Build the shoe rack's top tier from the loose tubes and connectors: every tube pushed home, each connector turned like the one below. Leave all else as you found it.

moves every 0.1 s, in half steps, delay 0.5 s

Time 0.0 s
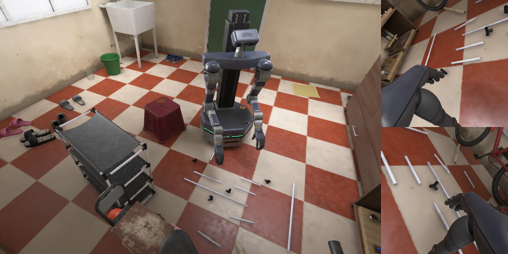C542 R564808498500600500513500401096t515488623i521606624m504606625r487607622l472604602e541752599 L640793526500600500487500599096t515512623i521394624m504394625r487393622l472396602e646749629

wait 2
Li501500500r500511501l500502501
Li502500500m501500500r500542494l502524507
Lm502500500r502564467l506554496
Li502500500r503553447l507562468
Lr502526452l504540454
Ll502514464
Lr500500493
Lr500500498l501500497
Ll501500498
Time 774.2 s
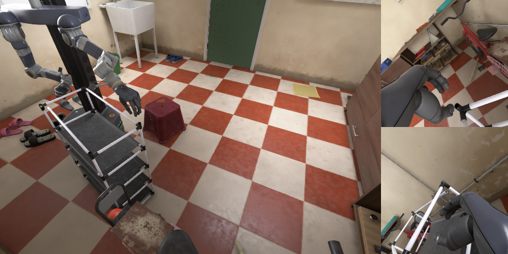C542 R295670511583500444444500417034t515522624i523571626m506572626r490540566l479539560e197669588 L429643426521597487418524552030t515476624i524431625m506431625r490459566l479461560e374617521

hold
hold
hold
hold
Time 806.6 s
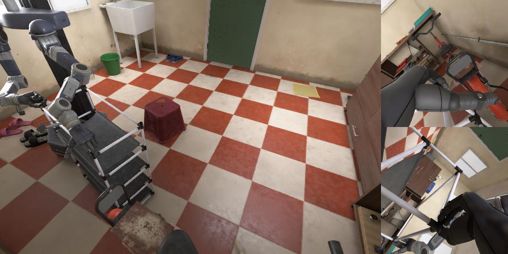C542 R285664472579499439561501579005t515536624i524557625m506555623r490540566l479539560e194670549 L391666385520597484425525561060t592501598i521431625m504419628r490460566l478460559e352621488

Ri500499500r500500497
R507496491
R505496491r500501498l500501499 L490498502
R504496494l500501499 L495498498
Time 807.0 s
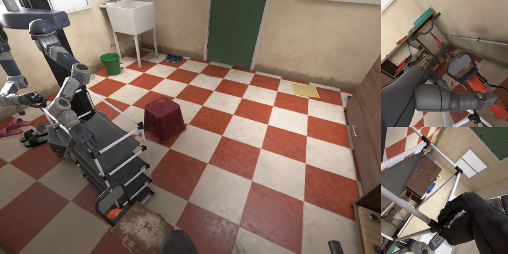C542 R285664471579499439561501579003t514537623i523557625m506553622r490540565l479539558e194670548 L390666386520597485425525561058t592501598i521439623m504417628r490460566l478460559e352621489

R502496495 L500498496
R501496497r500501499 L502498495i499501500m501523493
R499496498 L504498494i499497501m501520494
R498496501l500500499 L504498494i500494502m501517495
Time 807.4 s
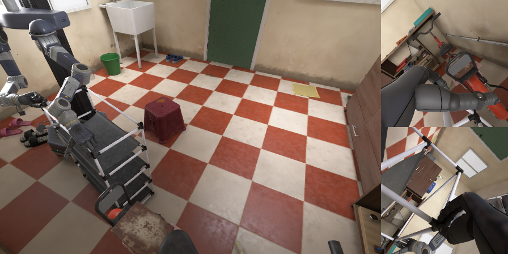C542 R285664471579499439561501579000t514540623i523556624m506553621r490540561l479540555e194670548 L390666386520597485425525561057t592501598i521440623m504417628r490460566l478460559e352621489

R498496501 L507500495i500492502
R496498502r499500499 L509500496i500494502m501511496
Rt501501500 L511502500i499497501
R499498503t501500500r500501498 L511504506i499502499m501507497
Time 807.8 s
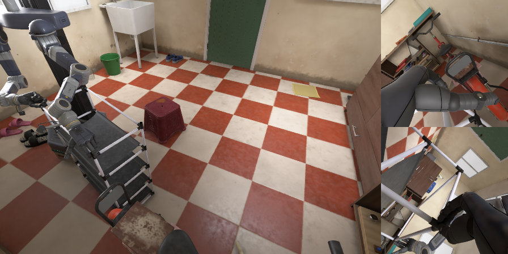C542 R285664471579499439561501579000t514541623i523555624m506554622r490541560l479541554e194670548 L392666384520597485425525561051t592501598i521445621m504424627r490460566l478460559e351621487

Rt501499500i500501500 L511504511i500504498m500507497
Rm500502501r500500499 L509504516
Rt500498500r500500501 L504504514
Rt500500501m500501501 L499502513i500501500
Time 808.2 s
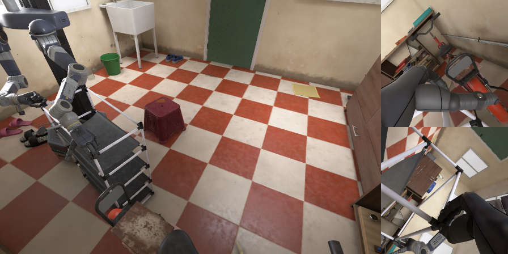C542 R284664472579499438562501579000t515542622i523555624m506554623r490542559l479541553e194670549 L394667383520597485425525561048t592501598i520441623m505434625r490460566l478460559e349620485

Rt500501500i500499500
Li500501500
hold
hold
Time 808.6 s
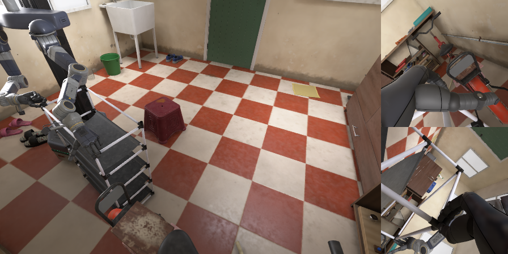C542 R284664472579499438562501579000t515542622i523556624m506554623r490542558l478541553e194670549 L396668383520597485425525561045t592501597i520442622m506439622r490460566l478460559e350620486

R498498501r500500499 L503502501
R496498502t500499500i500501500 L507502497i500501500
R496498502m500502501 L511500495
R497498503t499494502i501502501m501504502r500499505l500499504 L513496494i500501500
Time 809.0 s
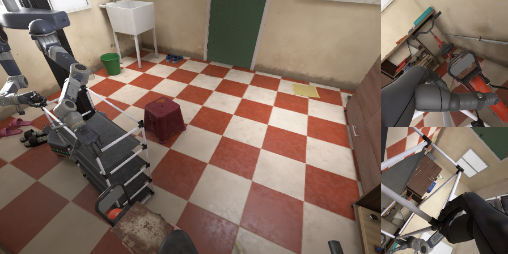C542 R284664472579499438562501579000t515541623i523555624m506554623r490542559l478541553e194670549 L396668385520597484425525561046t592501597i520441622m505438622r490460566l478460559e351621487

L512496502
Rm500502501r500499504 L508496508
Rr500500502l500500502
Rr500500502
Rl501500502
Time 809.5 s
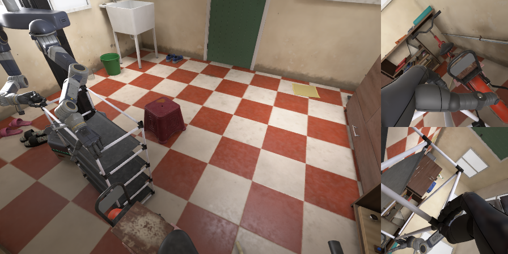C542 R284664472579499438562501579000t515541623i523556624m506555624r490542558l478540553e194670550 L398669384519597485425525561043t592501597i520442622m505442621r490460566l478460559e350620485

Rr500500502 L495496504
R500498500r500499501 L494496507
R502498499r500499501 L493498509
R504500498 L491498508
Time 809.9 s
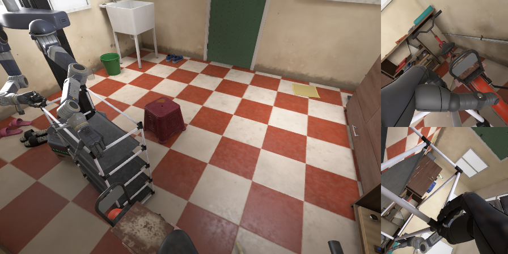C542 R284664472579499438562501579007t515536624i524557625m506558625r490541563l478539557e194670550 L400668385520597485425525561043t592501597i520443622m505443621r490460566l478460559e350620485

L490498507m500501500
R504500498m501501501 L490498507
Rm501502502 L489498509
R505500496m501503503 L489498509
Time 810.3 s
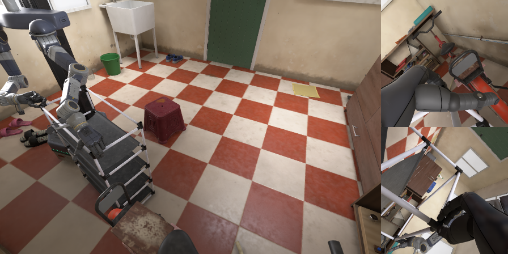C542 R284664472579499438562501579007t515536624i524557625m506558625r490541565l479539559e194670550 L399668385520597485425525561043t592501597i520443622m505443621r490460566l478460559e350620486

Rt501501500m501505503 L487498510
R507500495m501506504 L486498508
R508500492m501507504 L483500507i500508497
L482500510m500509496
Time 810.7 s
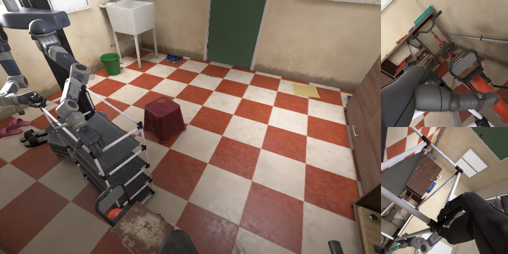C542 R284664472579499438562501579006t515535624i524557625m506555623r490540566l479539559e194670549 L398668386520597484425525561046t592501597i520440623m505440622r490460566l478460559e351621488

R508500492t501502499m500508505
Rm500509505
Rt501503499m500510506
Rm501511506
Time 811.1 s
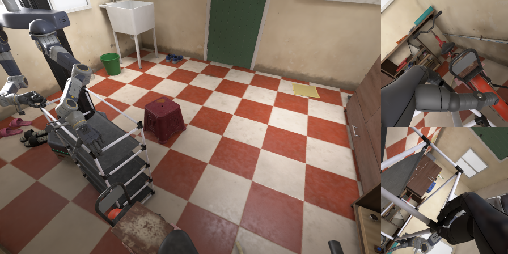C542 R284664472579499439561501579006t515535625i524557625m506554623r490540566l479539559e194670549 L397668387520597484425525561051t592501597i520434625m505434624r490460566l478460559e352622489

Rm501512507
Rm501513507 L485500506
R509500490t501503500 L483500507
R511498489m501514508 L482500508
R512498488m501515508 L478500509
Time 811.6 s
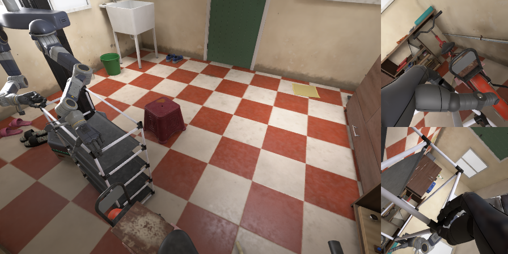C542 R284664472579499439561501579006t515535624i524557625m506554623r490540566l479539559e194670549 L396668388520597484425525561055t592501598i521430625m506431625r490460566l478460559e352623490

R514498487 L478500509
R513498486m501516508 L478500509
R515498485m501517509 L476500510
R516498482m501518509 L474500511
Li499521496
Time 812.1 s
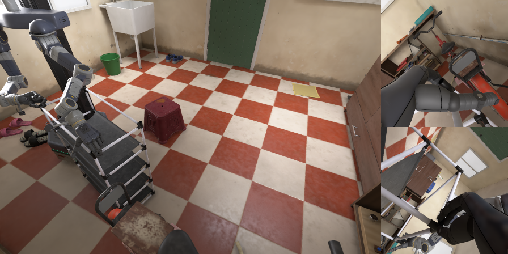C542 R285664472579499439561501579006t515535625i524557625m506555623r490540566l479539559e194670549 L396668388520597484425525560058t592501598i521428626m506428626r490460566l478460559e353623491

R499498503500500500500t502503499m502519509 L498498501500500500500
R498500501500502500500
Rt501501499m502517507
Rt499498500
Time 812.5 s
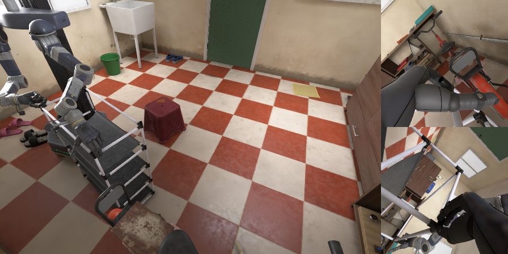C542 R285664472579499439561501579005t515536625i524557625m506555623r490540566l479539559e194670549 L395668389520597485424525560063t592501598i521423626m506424627r490460566l478460559e353624492

L489498505
Rt499498501m501514505
Rm501513505
hold
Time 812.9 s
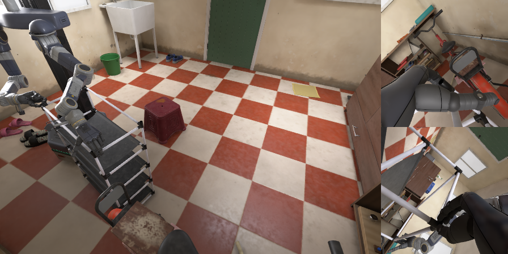C542 R284664473580498439561500580006t516538624i524557625m506559626r490540566l479539559e194670550 L396668389520597485424525560058t592501598i520428626m506428626r490460566l478460559e353623492

Rm501512505
R507500491
R505502491m501511505 L494498501
R504502494 L497498497
R503500497m501510504 L500498496
R501500497 L503498492m500513495
R499500498m501508503 L505498491i500511496
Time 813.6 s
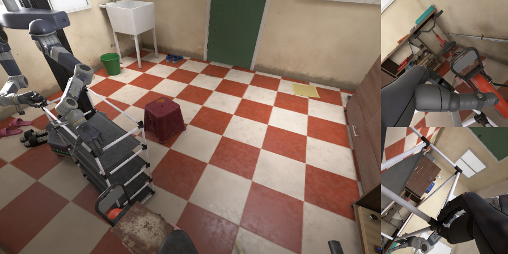C542 R284664473579498439561500579008t515536625i524557625m506560626r490540566l479539559e194670550 L396668389520597485424526560058t592501597i520428626m506428626r490460566l478460559e353623492

R498502501m500505502 L506496493i500509497m500509496
R495500504m500502501 L508494492i500506498
R492498508m500501500 L509490492
R486498513m500498499 L508480494
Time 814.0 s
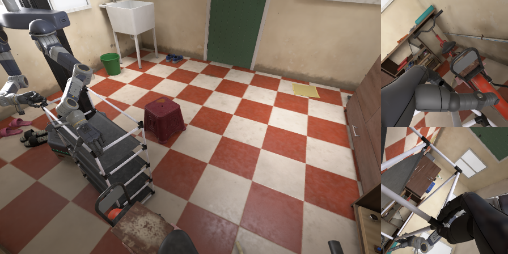C542 R283664473579498439561500579009t515536625i524557625m507561628r490540566l479539559e194670550 L397668388520597485424525560053t592501597i520433625m506433625r490460566l478460559e352623490

R482498519m500493497 L508472499
R495498535m500493497 L515462515
R514498553m500494497 L528456534
R541498571 L547468554
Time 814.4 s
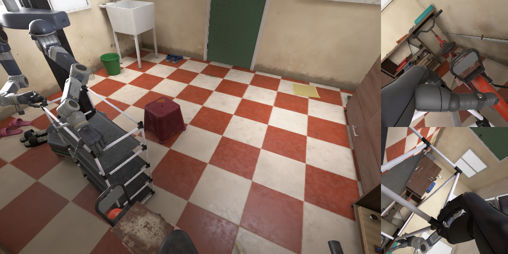C542 R283664473579499439561500579011t515536625i524557625m507566629r490540566l479539559e194670551 L399668386520597485424525560043t592501597i520443622m506442621r490460566l478460559e351621487

R562498578 L564484568501500502500e533500551
R572500582 L573492573e531498552
R572500582500500500500 L573490573501500502500
R570500583 L571492574501500502500
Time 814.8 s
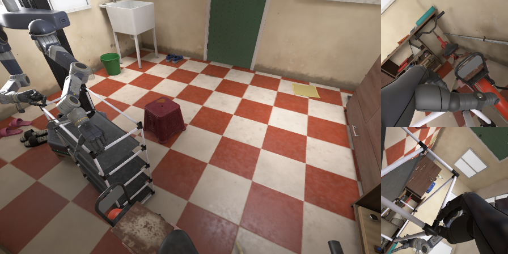C542 R281664479579499438562500579008t515536625i524557625m507560626r490540566l479539559e193671556 L403662387520597485424525560042t592501597i520444622m506444620r490460566l478460559e351619487

R570500583 L573492575501500502500
R570500583502500499500 L573492575501500502500
R569498579 L571492574501500502500
R560498568 L559496566501500502500
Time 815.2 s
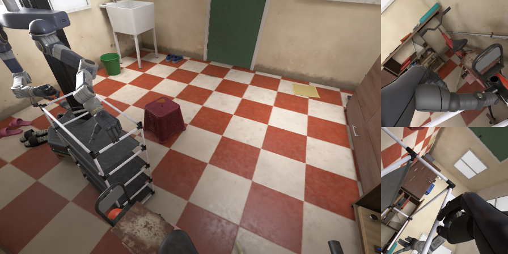C542 R292664493579499438562501579007t515536625i524557625m507558625r490540566l479539559e191671564 L415658400519597485424524560042t592501597i520444622m506444620r490460566l478460559e358619498

R548500551 L542498554e509494522
R527500528 L522498530e506494515
L507496512
hold
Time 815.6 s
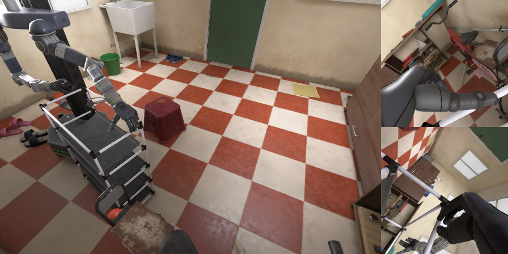C542 R310664513578500438562500578007t515536625i524557625m507558625r490540566l479539559e189670564 L433657418518597486424522561042t592501597i520444622m506444620r490460566l478460559e362619507

hold
hold
R499500503
R500500504 L497506503
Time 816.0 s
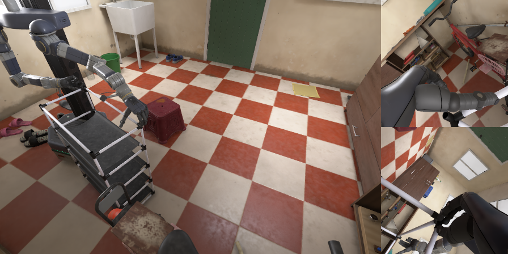C542 R319664522578500438562500578007t515536625i524557625m507558625r490540566l479539559e190671559 L441657427517598486424522561042t592501597i520444622m506444620r490460566l478460559e364618512

R503500507 L494518507
R506500508 L493528509
R507502510 L493530509
R505502511 L493526509
R504500509 L491522510
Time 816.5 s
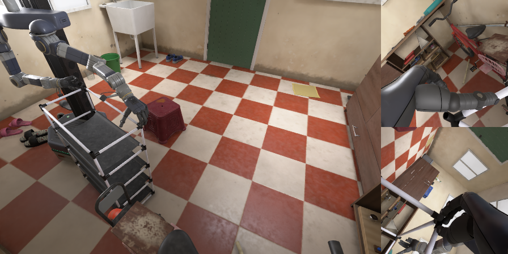C542 R319664522579499438562500579007t515536625i524557625m507558625r490540566l479539559e190671559 L441657427517598486423522561042t592501597i520444622m506444620r490460566l478460559e364618512

R505500507 L491520508
R505500502 L492518508
R503500501 L494514507
hold
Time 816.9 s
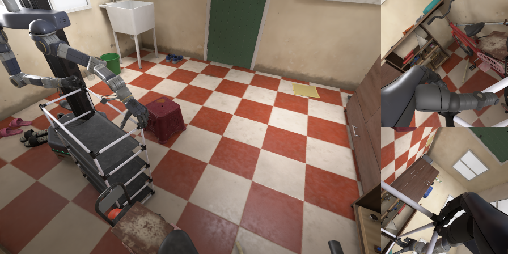C542 R320665524579500438562500579007t515536625i524557625m507558625r490540566l479539559e191671558 L440662428517598486423522561042t592501597i520444622m506444620r490460566l478460559e364621514

L496500502
hold
hold
L499498503
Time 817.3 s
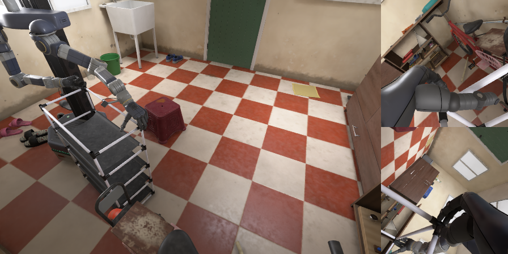C542 R321665525579499438562500579007t515536625i524557625m507558625r490540566l479539559e191671557 L439667429517598486423522561042t592501597i520444622m506444620r490460566l478460559e363624516

hold
R500500500 L500496504
R499500498 L499494507
R501498497 L497494508
R503498497 L495494509
R504500498 L492496508
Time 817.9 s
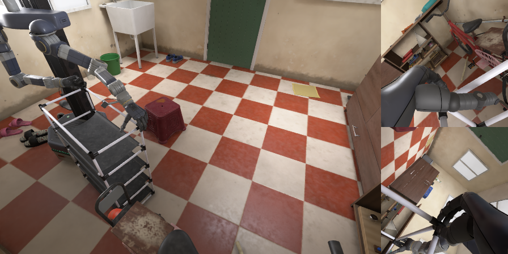C542 R321665525579500438562500579007t515536625i524557625m507558625r490540566l479539559e192671557 L438668430517598486424522561042t592501597i520444622m506444620r490460566l478460559e363625516

R504500498 L491498508
R505500496 L491498508
R506500493i500501501m499501501 L491498508
R507500491 L489500509
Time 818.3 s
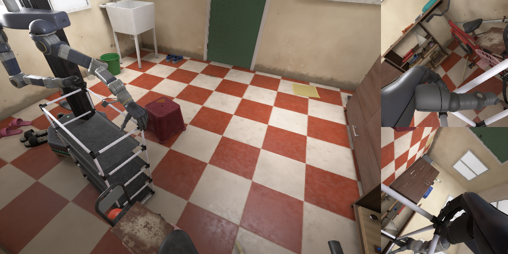C542 R321665524579500438562500579007t515536625i524557625m507558625r490540566l479539559e192671556 L438668431517598486423522561042t592501597i520444622m506444620r490460566l478460559e363625517

R507498491i500502501 L488500512
R508498488m500502501 L488500512
R510498487 L488500512
R509498485i500503500 L486502513
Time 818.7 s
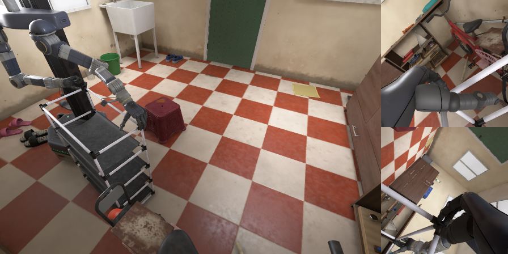C542 R322665524579499439561500579006t515536625i524557625m507557625r490540566l479539559e192671555 L437667432517598486424522561046t592501597i520440623m506440622r490460566l478460559e363626519

R510498483i500504501m501503502 L486502513e500502515
R511498480 L486502513
R510498478t501500500 L486502513
R509498476
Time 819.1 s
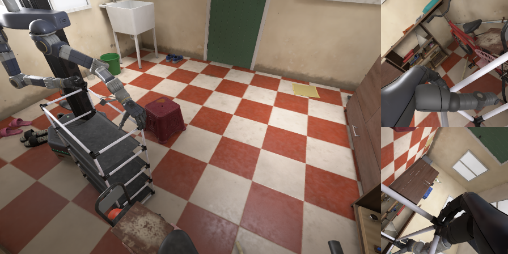C542 R323665524579500439561500579006t515536625i523556625m506557625r490540566l479539559e193671554 L435667433517597486424523561052t592501598i520434625m506434624r490460566l478460559e362627521

Ri501504501 L489502511
Rm500504502
Rt502500500
Ri502504501
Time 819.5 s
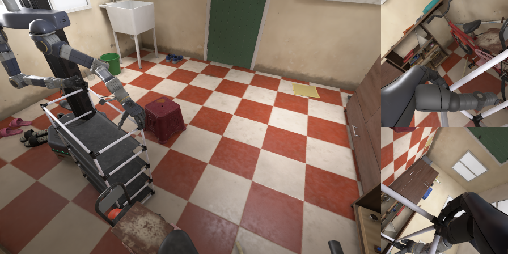C542 R324665524580500439561500580006t514536624i523557625m506557625r490540566l479539559e193671554 L434667434518597486424523561058t592501598i520428626m506428626r490460566l478460559e362628523

Rt502499500
R506498484
Ri501504502m501504502
Rm501503502
